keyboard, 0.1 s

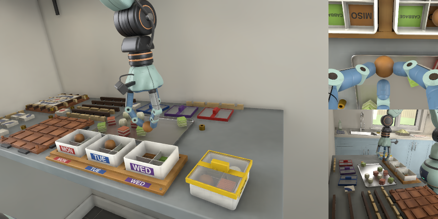R -63 212 511, 0 100 0, -54 0 84, 21, tips 0 -19 147, 18 12 147, -12 7 144. Base. Camera 1146, -4 34 94, 99 11 0

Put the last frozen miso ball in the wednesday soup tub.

> d1 r1 s19 x15
